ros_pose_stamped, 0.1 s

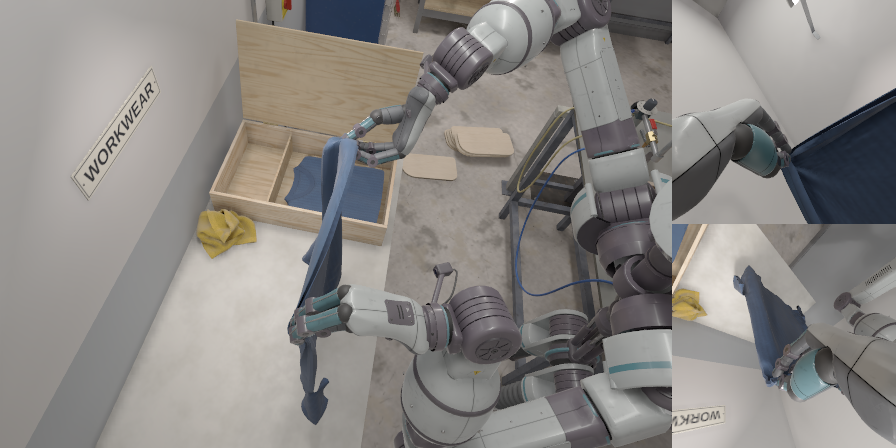R 685 -96 1545, 93 34 -15, -31 49 -81, 0, tips 23 55 150, 37 65 154, 7 66 153. L 685 298 1548, 76 20 -62, -60 -14 -79, 0, tips 21 -54 151, 29 -70 154, 5 -69 153. Base. Camera 642 497 2146, 5 -54 -84, -98 -19 6
right_pose: {position: {x: 0.6855, y: -0.0960, z: 1.5450}, orientation: {x: -0.463, y: 0.601, z: -0.197, w: 0.621}}
right_gripper: {position: 0.0000}
right_thumb: {thumb_x: 0.0226, thumb_y: 0.0551, thumb_z: 0.1505}
right_index: {index_x: 0.0368, index_y: 0.0654, index_z: 0.1537}
right_middle: {middle_x: 0.0066, middle_y: 0.0659, middle_z: 0.1527}
left_pose: {position: {x: 0.6854, y: 0.2977, z: 1.5484}, orientation: {x: -0.709, y: 0.553, z: -0.263, w: 0.349}}
left_gripper: {position: 0.0000}
left_thumb: {thumb_x: 0.0212, thumb_y: -0.0543, thumb_z: 0.1508}
left_index: {index_x: 0.0290, index_y: -0.0703, index_z: 0.1544}
left_middle: {middle_x: 0.0050, middle_y: -0.0685, middle_z: 0.1528}
base: {forward: 0.0000, left: 0.0000, turn_left: 0.000}

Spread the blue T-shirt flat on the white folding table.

right_pose: {position: {x: 0.6612, y: -0.1023, z: 1.5458}, orientation: {x: -0.478, y: 0.607, z: -0.178, w: 0.609}}
right_thumb: {thumb_x: 0.0257, thumb_y: 0.0798, thumb_z: 0.1378}
right_index: {index_x: 0.0292, index_y: 0.0470, index_z: 0.1449}
right_middle: {middle_x: 0.0070, middle_y: 0.0571, middle_z: 0.1485}
left_pose: {position: {x: 0.6610, y: 0.2887, z: 1.5484}, orientation: {x: -0.728, y: 0.508, z: -0.252, w: 0.385}}
left_thumb: {thumb_x: 0.0252, thumb_y: -0.0804, thumb_z: 0.1386}
left_index: {index_x: 0.0289, index_y: -0.0486, index_z: 0.1444}
left_middle: {middle_x: 0.0060, middle_y: -0.0608, middle_z: 0.1488}
base: {forward: 0.0001, left: 0.0000, turn_left: 0.000}
